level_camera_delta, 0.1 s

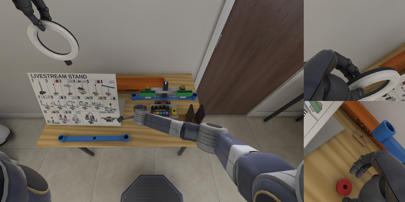R -82 759 400, 0 100 0, -18 0 98, 47, tips 14 15 124, 24 78 126, 6 78 125, -10 41 58, -22 41 53. L -362 226 470, 0 100 0, 1 0 -100, 16, tips 16 -30 125, 24 -61 126, 6 -61 125, -10 -43 56, -22 -42 51. Base. Head 0 55. Camera 803, 0 82 57, 100 0 0

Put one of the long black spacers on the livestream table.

R500452496500500500505t500497500i500503500m500502500r500499505l501499503 L500499500500500500485t504470488i497518493m500511495r500501500l501500500 B500500500
